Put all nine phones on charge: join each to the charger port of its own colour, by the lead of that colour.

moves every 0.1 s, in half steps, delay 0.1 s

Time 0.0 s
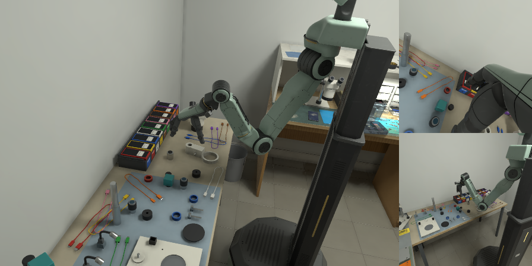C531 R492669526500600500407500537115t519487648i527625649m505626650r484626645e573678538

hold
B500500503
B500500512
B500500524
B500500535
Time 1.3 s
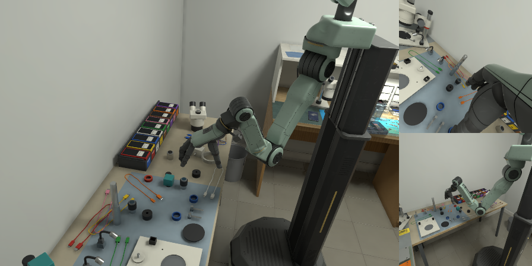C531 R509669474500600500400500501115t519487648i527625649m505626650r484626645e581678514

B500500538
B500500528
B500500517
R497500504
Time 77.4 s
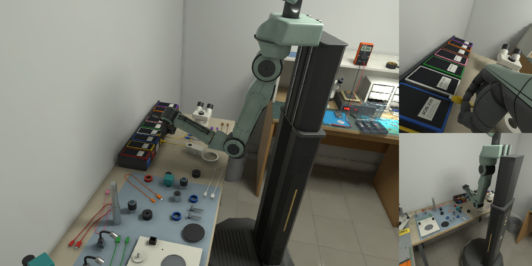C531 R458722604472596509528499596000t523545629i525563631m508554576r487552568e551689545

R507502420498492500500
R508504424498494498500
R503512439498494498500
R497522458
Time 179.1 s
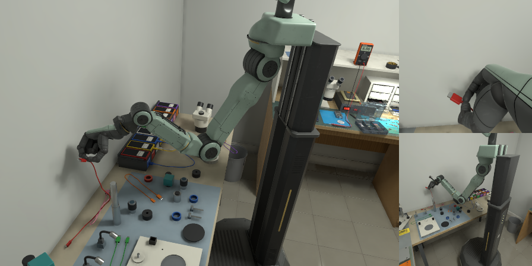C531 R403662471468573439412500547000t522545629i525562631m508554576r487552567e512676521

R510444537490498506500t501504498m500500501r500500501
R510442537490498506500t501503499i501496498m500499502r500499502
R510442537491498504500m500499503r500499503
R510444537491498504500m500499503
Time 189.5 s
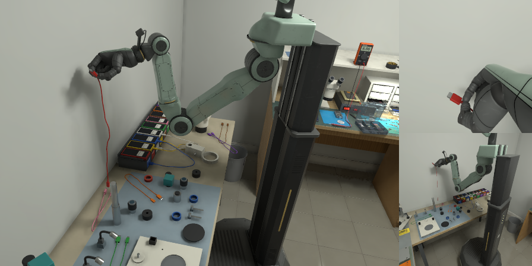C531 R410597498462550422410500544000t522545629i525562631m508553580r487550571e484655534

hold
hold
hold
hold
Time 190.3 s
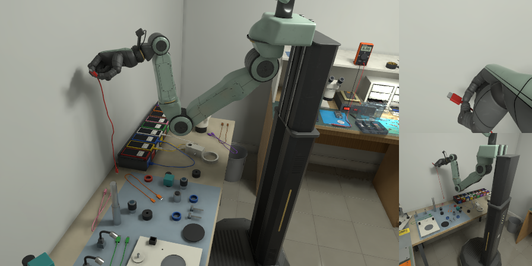C531 R410597498462550422410500544000t522545629i525562631m508553580r487550571e484655534

hold
hold
hold
hold
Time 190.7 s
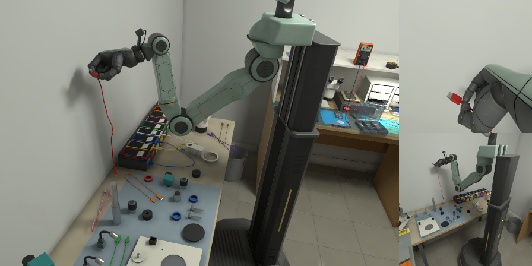C531 R410597498462550422410500544000t522545629i525562631m508553580r487550571e484655534

hold
hold
hold
hold
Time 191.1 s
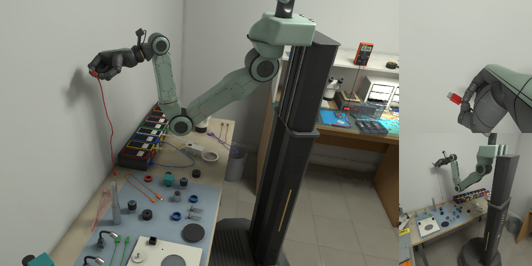C531 R410597498462550422410500544000t522545629i525562631m508553580r487550571e484655534

hold
hold
hold
hold
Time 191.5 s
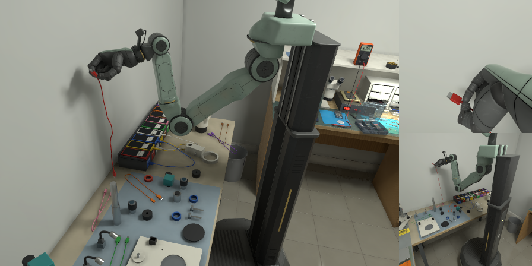C531 R410597498462550422410500544000t522545629i525562631m508553580r487550571e484655534

hold
hold
hold
hold
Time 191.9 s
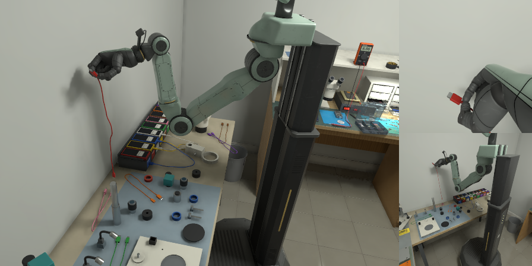C531 R410597498462550422410500544000t522545629i525562631m508553580r487550571e484655534

hold
hold
hold
hold
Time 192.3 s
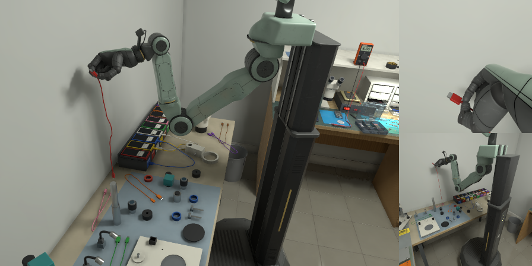C531 R410597498462550422410500544000t522545629i525562631m508553580r487550571e484655534

hold
hold
hold
hold
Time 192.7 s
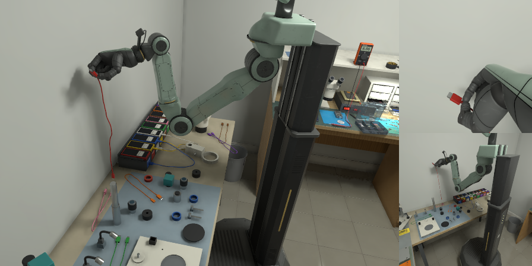C531 R410597498462550422410500544000t522545629i525562631m508553580r487550571e484655534

hold
hold
hold
hold
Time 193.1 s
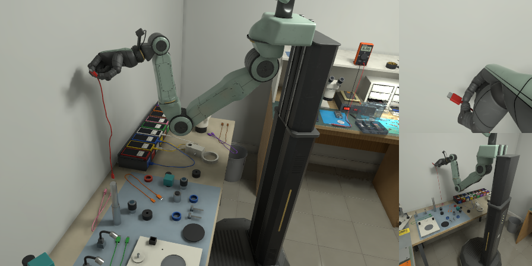C531 R410597498462550422410500544000t522545629i525562631m508553580r487550571e484655534

hold
hold
hold
hold
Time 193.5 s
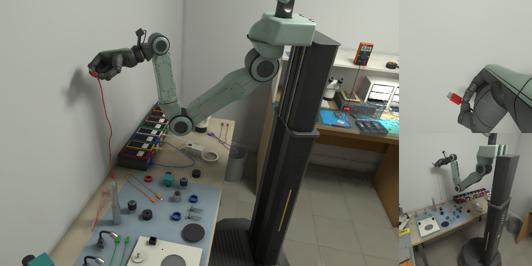C531 R410597498462550422410500544000t522545629i525562631m508553580r487550571e484655534

hold
hold
hold
R501500504
R502500509
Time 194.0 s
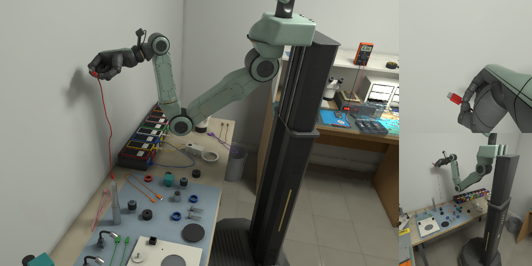C531 R410597498462550422410500544000t522545629i525562631m508553580r487550571e484655534

R503500515
R503500523502500498500
R507500534
R509498543
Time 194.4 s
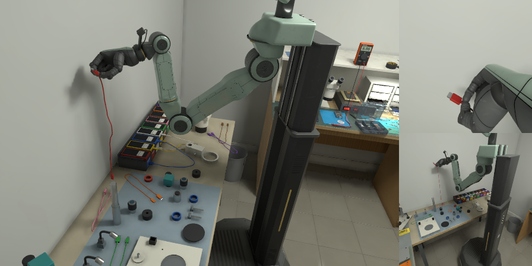C531 R411597504462551423410500544000t522545629i525562631m508553580r487550571e483655537

R510498554502500498500
R510498564
R512500574502500498500
R516500584504500499500
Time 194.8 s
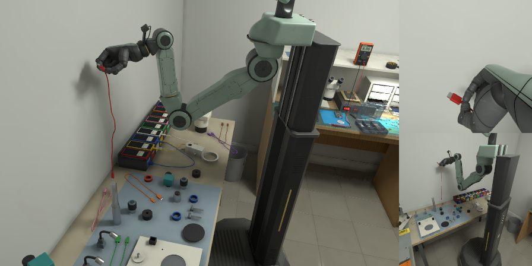C531 R413597515462552423410500544000t522545629i525562631m508553580r487550571e483655545

R518500594505498497500
R518500602
R519500613505500497500m500500501
R520500617
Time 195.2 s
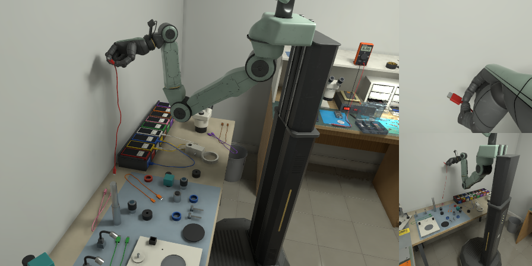C531 R418597540464555425410500544000t522545629i525562631m508553580r487550571e486653566

R522498620505500497500
R521498622505500497500
R521500622505500497500t501504498i501496497
R521500622505500497500
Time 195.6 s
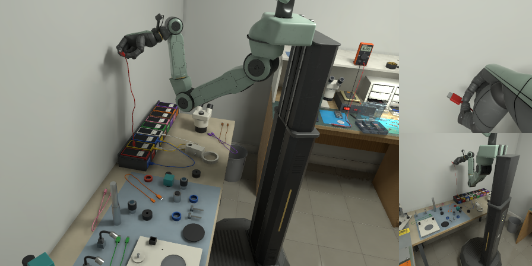C531 R423597567465558427410501544000t522545629i526562631m508553581r487550571e492649585

R521498622507500497500m500500499
R521500622t500505498i500495497m500501498r500501499
R520500617504502499500t501506497m500501497r500501498
R521500616507502497500i501494496m500501497r500501497
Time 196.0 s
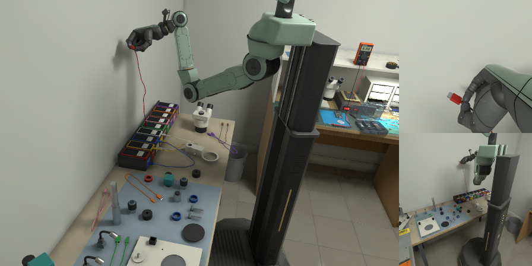C531 R427598594466561429410500544000t522545629i525562631m508554579r487551570e500644600

R520498609t501507497i501493496
R518500602504500499500m500500498
R516500594504500499500
R516500584505502497500
